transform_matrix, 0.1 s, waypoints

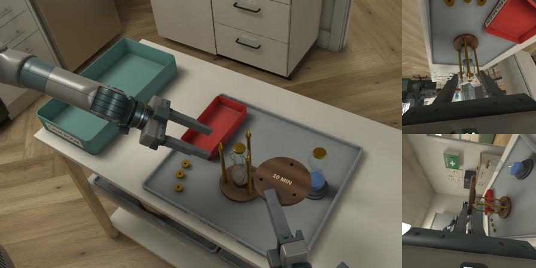R 616 2 220, 36 93 0, -1 0 -100, 10. L 592 237 200, 66 -48 -57, 59 81 0, 67. Base. Camera 309 -376 1015, 27 60 -76, 84 -52 -11
right matrix: 0.932 -0.006 0.364 0.616 -0.364 0.000 0.932 0.002 -0.006 -1.000 -0.002 0.220; gripper: 0.010
left matrix: -0.461 0.593 0.660 0.592 0.342 0.806 -0.484 0.237 -0.819 0.003 -0.574 0.200; gripper: 0.067
base: 0.000 0.000 0.000

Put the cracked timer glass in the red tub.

right matrix: 0.934 0.006 0.356 0.617 -0.356 -0.001 0.934 0.001 0.006 -1.000 0.001 0.219; gripper: 0.000
left matrix: -0.462 0.592 0.660 0.624 0.342 0.806 -0.483 0.217 -0.818 0.002 -0.575 0.171
